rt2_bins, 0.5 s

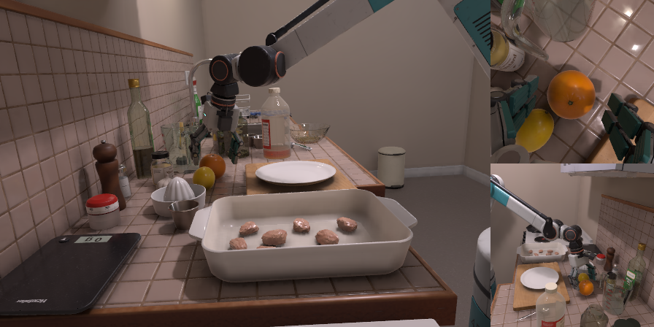R 662 -410 61, 24 -23 -94, -91 -40 -14, 100. Camera 553 554 291, 2 -97 -25, -100 -1 -7

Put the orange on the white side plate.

0 133 123 109 127 128 128 49
